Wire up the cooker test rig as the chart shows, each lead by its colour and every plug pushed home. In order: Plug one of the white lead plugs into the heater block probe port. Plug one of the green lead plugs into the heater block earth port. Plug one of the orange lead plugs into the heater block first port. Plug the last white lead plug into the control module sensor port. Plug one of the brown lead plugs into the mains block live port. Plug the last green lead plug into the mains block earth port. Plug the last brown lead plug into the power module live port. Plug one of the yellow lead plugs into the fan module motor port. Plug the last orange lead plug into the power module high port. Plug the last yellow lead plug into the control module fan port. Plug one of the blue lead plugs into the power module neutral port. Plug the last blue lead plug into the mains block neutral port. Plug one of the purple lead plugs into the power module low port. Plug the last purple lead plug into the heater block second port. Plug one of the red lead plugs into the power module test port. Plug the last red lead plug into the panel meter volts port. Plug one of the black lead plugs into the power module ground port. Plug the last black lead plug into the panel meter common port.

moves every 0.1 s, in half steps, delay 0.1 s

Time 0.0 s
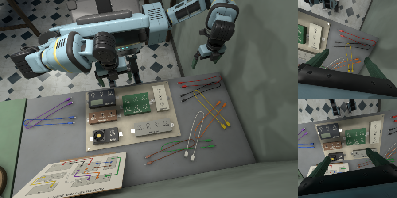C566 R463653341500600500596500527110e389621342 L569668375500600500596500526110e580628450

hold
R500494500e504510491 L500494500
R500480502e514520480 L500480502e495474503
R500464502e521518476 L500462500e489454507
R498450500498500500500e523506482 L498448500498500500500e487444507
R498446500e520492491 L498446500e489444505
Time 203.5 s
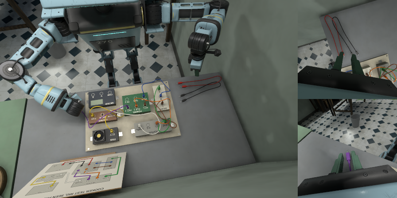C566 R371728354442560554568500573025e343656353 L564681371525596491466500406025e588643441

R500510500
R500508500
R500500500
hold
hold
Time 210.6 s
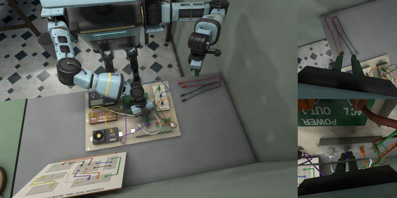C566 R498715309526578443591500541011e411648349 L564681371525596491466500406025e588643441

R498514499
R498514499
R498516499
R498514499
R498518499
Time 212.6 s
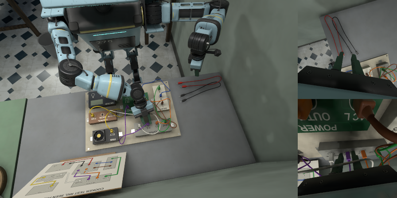C566 R498719309525578443591500541025e412650349 L564681371525596491466500406029e588643441

R496470509 L498518509499464494500
R492440516 L497524513498446492500
R490414525 L498528517500434490500
R489396523 L496528519500430490500
R488396519502502501500 L496528517502428489500
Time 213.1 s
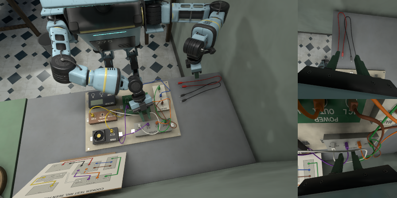C566 R496701314526578443591500541025e407638349 L564687375533594505515500401046e588643436

R464410511509514504500 L496526517504426491500e492492467
R428432501518528508500 L494526518504426491500e493492469
R400452495527538508500 L492522518506428490500e494496473
R389466493530544507500 L492522516506428492500
R386478496534546506500 L491524514506428492500
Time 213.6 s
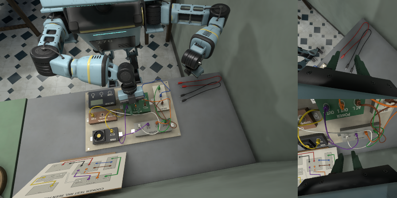C566 R476684315508588453599500516025e395627349 L562694379528591531574501433046e586642428

R388480498536548504500 L489524515509428494500
R390480497535550500500 L489522515509426496500
R393480499536552496500 L489522515509426496500
R397482500535552494500 L487522513510428498500e502506501
R401482499535552492500 L486522511510428500500e504506509
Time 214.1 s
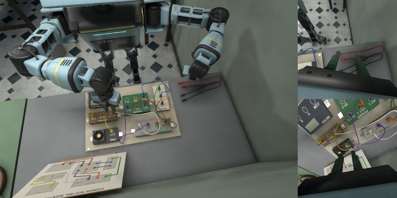C566 R448678315496599484596499471025e377626348 L559700383503586551600500494046e586645426

R403480498534552488500e422506508 L487522507509428502500e504510518
R405480500531550484500e418508511 L487524507509428502500e508514523
R409476499528550481500e413512517 L487522505509428502500e509514529
R409478497528550479500e411516523 L487524505509428504500e507516537
R406478496527550475500e407520531 L486526503508428506500e506516544
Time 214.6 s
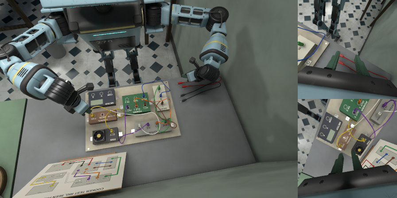C566 R423672314511599511572500431025e354629352 L556706385466581548581500558046e588648433

R406474496525548474500e408520536 L487524499506426509500
R406472494520548473500e408522545 L489526498506426509500
R405472490516548472500e411524550 L491528498504428509500
R405472490514544472500e420522552 L491528496502428510500
R409476489510540475500e430522552 L492530494502428510500
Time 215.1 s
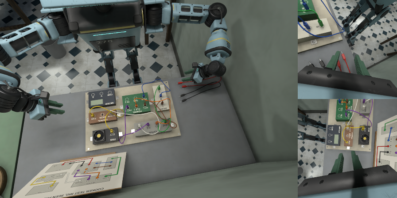C566 R397664312543589517535500406025e330635364 L553713384436575518526500596046e589652449

R420476490507534480500e447516544 L494532493500436508500
R432480492504526483500e459510536 L499538494499446506500
R457490494502516489500 L500542498499464504500
L500540498
R500500498 L500530500
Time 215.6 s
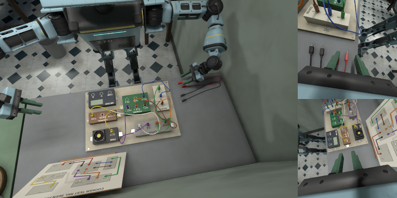C566 R383660310557582509516500401025e320638372 L552723383430571490486500599046e588655459

hold
L500502500
hold
L500500500500500500479
R500502500 L498502500500498500500
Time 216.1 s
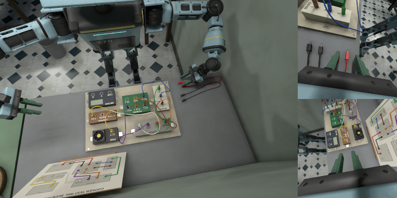C566 R383660310557582509516500401025e320638372 L552725383430571490486500599045e588655459

L496506501500496500500
L494508501500496500500
L494508501500496500500
L494510501500494500500
L496512501500494500500
